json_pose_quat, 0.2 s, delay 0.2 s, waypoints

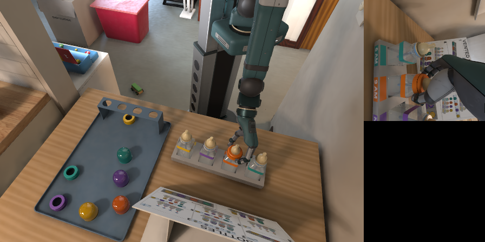R 511 -301 127, -3 -41 -91, 100 -8 1, 51, tips 15 14 125, 21 80 126, 4 80 125. Base. Camera 773 -640 812, -54 26 -80, 42 91 2
{"arm": {"position": [0.511, -0.301, 0.127], "rotation": [0.146, 0.717, 0.664, -0.153], "gripper": 0.051, "thumb": [0.015, 0.014, 0.125], "index": [0.021, 0.080, 0.126], "middle": [0.004, 0.080, 0.125]}, "base": [0.000, 0.000, 0.000]}

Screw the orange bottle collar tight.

{"arm": {"position": [0.510, -0.302, 0.127], "rotation": [-0.004, 0.900, 0.435, 0.015], "gripper": 0.034, "thumb": [0.016, 0.026, 0.123], "index": [0.020, 0.071, 0.125], "middle": [0.004, 0.076, 0.125]}, "base": [0.001, 0.000, 0.000]}
